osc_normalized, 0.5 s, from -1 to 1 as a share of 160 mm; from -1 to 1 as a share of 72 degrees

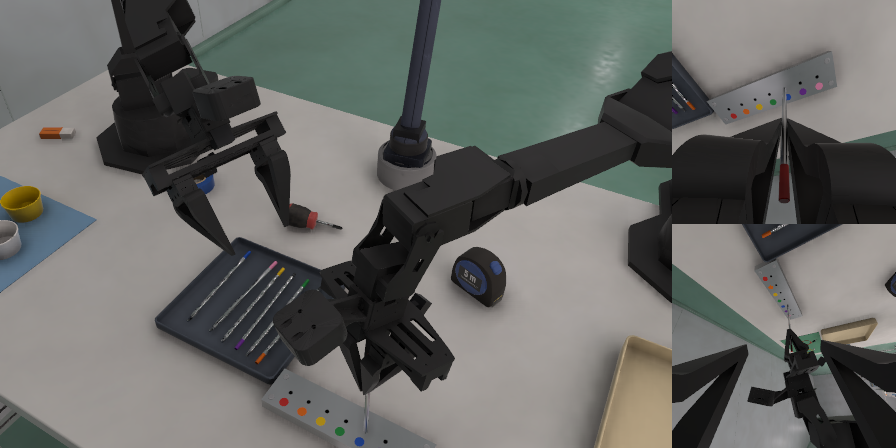R 430 -58 214, 34 61 -71, -87 50 1, 66. L 502 89 110, 17 -11 -98, 56 83 1, 4. Camera 841 185 637, -70 -26 -66, -35 94 0

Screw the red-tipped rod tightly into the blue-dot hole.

[0.000, 0.000, 0.000, 0.000, 0.000, 0.000, -0.99, -0.022, -0.002, -0.001, -0.005, 0.003, -0.795, 1.00]
